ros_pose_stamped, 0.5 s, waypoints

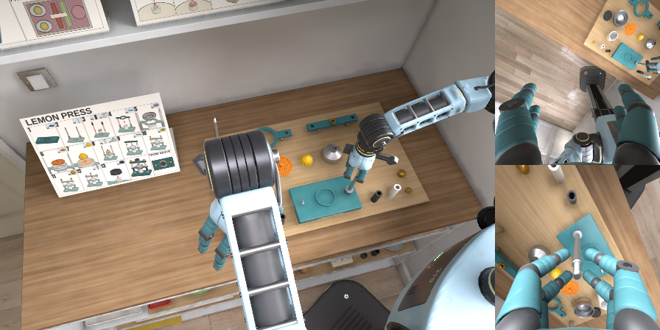R 414 -193 1047, 0 0 -100, -47 88 0, 20, tips 18 -18 131, 19 19 131, -19 15 130, -19 -16 130. L 412 261 1467, 0 0 -100, 0 -100 0, 112, tips 19 66 131, 19 -66 131, -19 -66 131, -19 66 131. Base. Camera 270 383 2047, 33 -32 -89, -69 -73 0
right_pose: {position: {x: 0.4139, y: -0.1930, z: 1.0468}, orientation: {x: 0.244, y: -0.970, z: 0.002, w: 0.002}}
right_gripper: {position: 0.0203}
right_thumb: {thumb_x: 0.0184, thumb_y: -0.0179, thumb_z: 0.1308}
right_index: {index_x: 0.0186, index_y: 0.0186, index_z: 0.1307}
right_middle: {middle_x: -0.0186, middle_y: 0.0154, middle_z: 0.1300}
right_ring: {ring_x: -0.0186, ring_y: -0.0156, ring_z: 0.1300}
left_pose: {position: {x: 0.4123, y: 0.2613, z: 1.4670}, orientation: {x: 1.000, y: 0.000, z: -0.001, w: 0.000}}
left_gripper: {position: 0.1117}
left_thumb: {thumb_x: 0.0186, thumb_y: 0.0661, thumb_z: 0.1311}
left_index: {index_x: 0.0186, index_y: -0.0661, index_z: 0.1310}
left_middle: {middle_x: -0.0186, middle_y: -0.0661, middle_z: 0.1310}
left_ring: {ring_x: -0.0186, ring_y: 0.0661, ring_z: 0.1310}
base: {forward: 0.0000, left: 0.0000, turn_left: 0.000}

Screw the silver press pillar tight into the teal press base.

right_pose: {position: {x: 0.3927, y: -0.1836, z: 1.0468}, orientation: {x: 0.793, y: -0.610, z: 0.002, w: 0.001}}
right_gripper: {position: 0.0211}
right_thumb: {thumb_x: 0.0183, thumb_y: -0.0181, thumb_z: 0.1307}
right_index: {index_x: 0.0186, index_y: 0.0190, index_z: 0.1307}
right_middle: {middle_x: -0.0186, middle_y: 0.0177, middle_z: 0.1308}
right_ring: {ring_x: -0.0186, ring_y: -0.0180, ring_z: 0.1311}
left_pose: {position: {x: 0.4120, y: 0.2614, z: 1.4671}, orientation: {x: 1.000, y: 0.000, z: 0.000, w: 0.000}}
base: {forward: 0.0000, left: 0.0001, turn_left: 0.000}
